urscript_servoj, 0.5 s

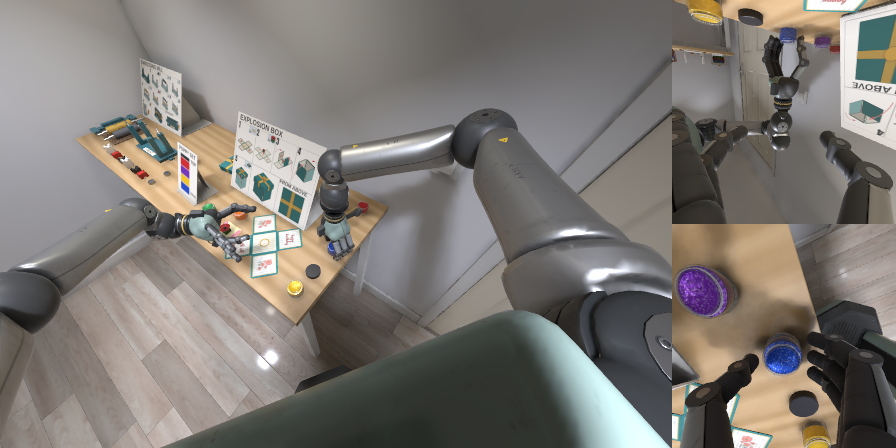R joints 91 30 -110 97 -70 -2 -41, 521 -150 34, 0 0 -100, -95 -31 0, 55, tips 0 -39 145, 23 34 147, 0 34 147, -23 34 147. L joints 70 30 -90 47 -57 84 -77, 587 87 166, -26 -96 0, 96 -26 0, 83, tips 0 51 145, 23 -103 129, 0 -50 147, -23 -102 130. Torso joints 783. Base. Camera 129 -23 654, 60 -20 -78, -32 -95 0
servoj([1.5854, 0.5184, -1.9189, 1.6877, -1.2292, -0.0310, -0.7243]) # right
rq_move(143) # right
set_thumb([0.000, -0.039, 0.145]) # right
set_index([0.023, 0.034, 0.147]) # right
set_middle([0.000, 0.034, 0.147]) # right
set_ring([-0.023, 0.034, 0.147]) # right
servoj([1.2219, 0.5172, -1.5712, 0.8274, -0.9964, 1.4602, -1.3391]) # left
rq_move(86) # left
set_thumb([0.000, 0.051, 0.145]) # left
set_index([0.023, -0.103, 0.129]) # left
set_middle([0.000, -0.050, 0.147]) # left
set_ring([-0.023, -0.102, 0.130]) # left
set_torso([0.783])
set_base([0.000, 0.000, 0.0000])

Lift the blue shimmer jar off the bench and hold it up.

servoj([1.5611, 0.5146, -1.9230, 1.6703, -1.2137, -0.0483, -0.7372]) # right
rq_move(197) # right
set_thumb([0.000, -0.028, 0.144]) # right
set_index([0.023, 0.024, 0.146]) # right
set_middle([0.000, 0.023, 0.145]) # right
set_ring([-0.023, 0.024, 0.146]) # right
servoj([1.2217, 0.5156, -1.5749, 0.8244, -0.9927, 1.4631, -1.3390]) # left
set_middle([0.000, -0.050, 0.146]) # left
set_ring([-0.023, -0.104, 0.129]) # left
set_torso([0.784])
set_base([0.000, 0.000, 0.0001])
